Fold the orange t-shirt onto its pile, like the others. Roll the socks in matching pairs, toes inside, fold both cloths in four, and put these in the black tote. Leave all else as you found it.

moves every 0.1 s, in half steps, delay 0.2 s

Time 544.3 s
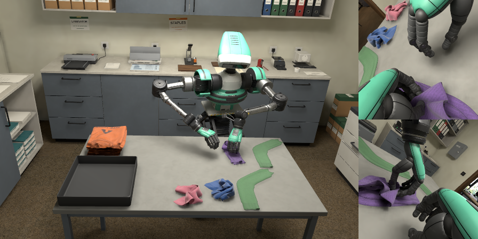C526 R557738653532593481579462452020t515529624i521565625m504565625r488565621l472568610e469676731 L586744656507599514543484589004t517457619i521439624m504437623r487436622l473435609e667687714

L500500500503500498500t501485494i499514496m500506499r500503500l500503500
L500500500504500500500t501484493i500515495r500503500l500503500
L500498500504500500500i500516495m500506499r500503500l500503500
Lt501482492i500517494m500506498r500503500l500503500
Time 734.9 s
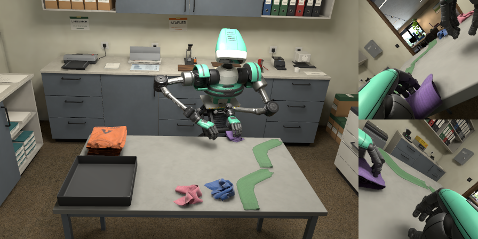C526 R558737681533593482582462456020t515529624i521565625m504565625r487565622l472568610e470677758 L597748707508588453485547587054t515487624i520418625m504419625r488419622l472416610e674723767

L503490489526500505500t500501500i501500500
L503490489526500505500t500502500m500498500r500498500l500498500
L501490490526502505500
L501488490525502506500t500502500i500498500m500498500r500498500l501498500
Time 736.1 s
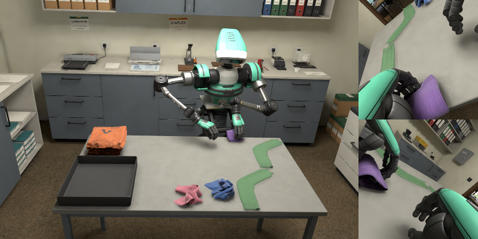C526 R558737681533593482582462456020t515529624i521565625m504565625r487565622l472568610e470677758 L598743702499600505483495598066t515494624i521413625m504413625r488412622l473411609e669718760

L501494490521500504500t501494500i500503500m500501500r500506500l500505500e499468475
L503492489521500504500t501488500i500506500m500503500r500506500l500505500e503464475
L503492489523500503500t501481499i500509500m500505500r500505500l500504500e501464476
L503494489524500504500i500509500m500506500r500504500l500504500e497464476
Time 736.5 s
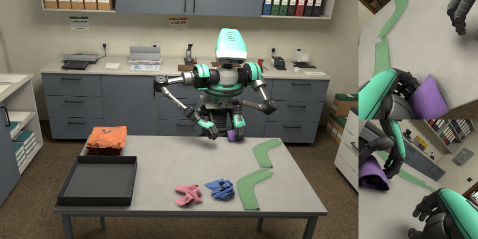C526 R558737681533593482582462456020t515529624i521565625m504565625r487565622l472568610e470677758 L598742700496597523483477596059t515489624i521416625m504414625r488417622l473416609e667712755

L501494490525500506500t500491499i500507500m500506500r500506500l500506500e496464479
L501494490525500506500m500505500r500507500e495462480
L503494489525500503500t500503500i500501500m500502500r500503500l500502500e492462479
L503494489524500504500t500507501i500498500r500499500l500499500e490466480
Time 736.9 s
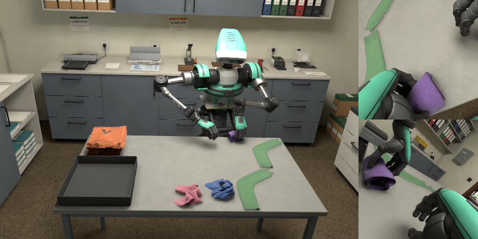C526 R558737681533593482582462456020t515529624i521565625m504565625r487565622l472568610e470676758 L598740699493591540484459590036t516474623i521425625m504421625r488424622l472422609e666704750

L502498492514500503500t499511501i500495500m500498500r500495500l500496500e496476486
L501500494503500501500r500495500l500496500
Lt500506500
L502498499
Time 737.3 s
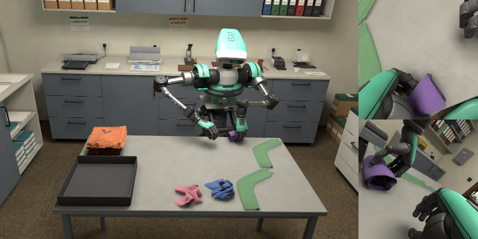C526 R558737681533593482582462456020t515529624i521565625m504565625r487565622l472568610e470677758 L599740697491586550485449585046t515483624i521422625m504421625r488421622l472419609e665699747

hold
L500500500
hold
L500500500t500497500i500502500m500502500r500502500l500501500
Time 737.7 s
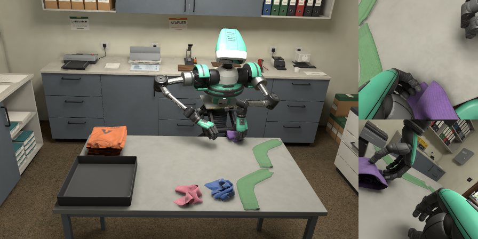C526 R558737681533593482582462456020t515529624i521565625m504565625r487565622l472568610e470677758 L599740697491586550485450585051t515487624i521420625m504420625r488419622l472418609e665699747

L501500497t500495500m500501500l500502500
L501500497497500499500t500498500m500501500l500501500
L501502497t500498500i500501500r500505500l500505500
L501502494496500500500t500490499i500506500m500503500r500506500l500506500
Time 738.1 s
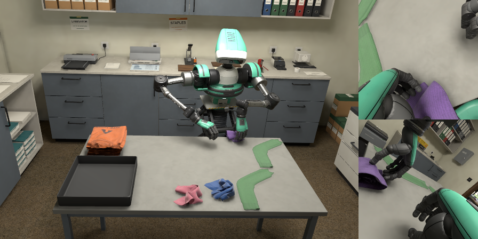C526 R558737681533593482582462456020t515529624i521565625m504565625r487565622l472568610e470677758 L599740697491586549485450585047t515484624i521422625m504422625r488421622l472419609e665699747

L501502494494500499500t500496500i500504500m500504500r500504500l500503500
L502502496494500499500t500497500i500505500m500505500r500504500l500504500
L501502497494500499500t500499500i500504500m500505500r500503500
L501502497494500499500t500498500i500504500m500504500r500503500l500504500
